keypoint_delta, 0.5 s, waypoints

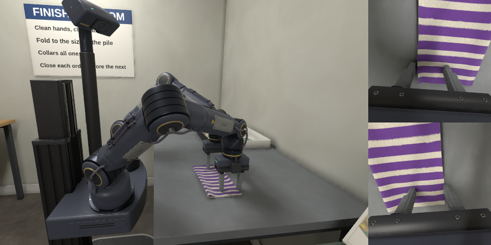R 174 386 643, 2 100 0, 99 -2 15, 55. L 147 386 817, 2 100 0, -99 2 -15, 56. Base. Camera 401, 0 22 97, 100 -1 0

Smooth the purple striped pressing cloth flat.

R507501501494501500507500502 L507502501495500500508499501 B501500500
